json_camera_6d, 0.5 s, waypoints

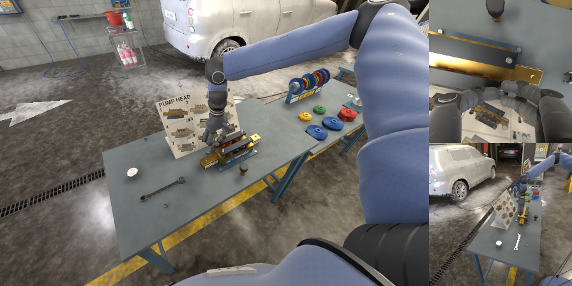R 12 -3 823, 0 69 73, -77 46 -44, 3, tips 0 -15 159, 15 11 161, -15 11 161. Base. Head -15 46. Camera 697, 0 -69 -72
{"arm": {"position": [0.012, -0.003, 0.823], "rotation": [0.641, 0.557, -0.528, -0.767, 0.465, -0.442], "gripper": 0.003, "thumb": [0.000, -0.015, 0.159], "index": [0.015, 0.011, 0.161], "middle": [-0.015, 0.011, 0.161]}, "base": [0.000, 0.000, 0.000], "head": [-0.261, 0.805]}

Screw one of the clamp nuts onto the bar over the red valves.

{"arm": {"position": [0.011, -0.001, 0.822], "rotation": [-0.285, 0.695, -0.660, -0.958, -0.206, 0.197], "gripper": 0.000, "thumb": [0.000, -0.009, 0.156], "index": [0.015, 0.006, 0.158], "middle": [-0.015, 0.006, 0.158]}, "base": [0.000, 0.000, 0.000], "head": [-0.261, 0.805]}
